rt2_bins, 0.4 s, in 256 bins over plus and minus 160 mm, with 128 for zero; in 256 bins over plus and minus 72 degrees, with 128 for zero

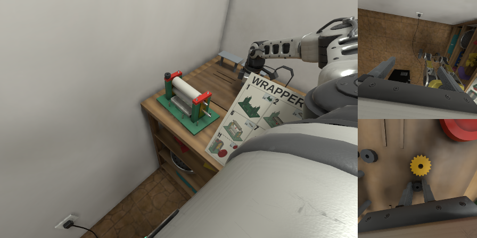R 336 -643 841, 0 0 -100, -42 91 0, 24. L 263 308 1149, 0 0 -100, 0 -100 0, 110. Base. Head -40 51. Camera 98 -49 1340, 48 -40 -78, -64 -77 0

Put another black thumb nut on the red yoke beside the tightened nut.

0 147 148 152 128 128 152 218 128 128 128 128 128 128 0 128 128 128 128 128
